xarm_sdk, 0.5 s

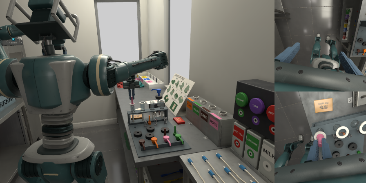R 474 -278 205, 0 0 -100, 26 -97 0, 11. L 322 144 487, 0 0 -100, 0 -100 0, 110. Base. Camera -707 -430 595, 96 9 -28, 8 -100 -5
right.set_servo_cartesian([474.3, -278.2, 205.4, 179.8, -0.2, 15.2])
right.set_gripper_position(82)
left.set_servo_cartesian([321.9, 144.0, 487.4, 180.0, 0.0, 0.0])
left.set_gripper_position(850)
base.move(0.0, 0.0, 0.0)

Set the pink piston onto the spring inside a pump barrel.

right.set_servo_cartesian([474.2, -278.5, 200.6, 179.7, -0.2, 15.1])
right.set_gripper_position(66)
base.move(-0.2, -0.1, 0.0)
